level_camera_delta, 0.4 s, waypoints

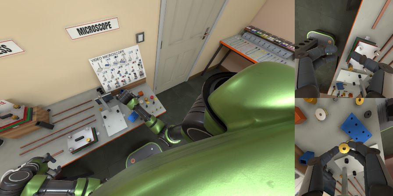R -140 745 396, 0 100 1, 13 1 -99, 17, tips 0 -18 145, 12 17 146, -12 15 146. L -526 691 -34, 0 100 0, -66 0 75, 30, tips 0 24 130, 12 -23 131, -12 -23 131. Base. Camera 879, 0 85 52, 100 0 0

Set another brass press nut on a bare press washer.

R351499381499465500485t500510497i500489496m500493498 L500500500500500500501t500500500i500500500m500500500 B500500500
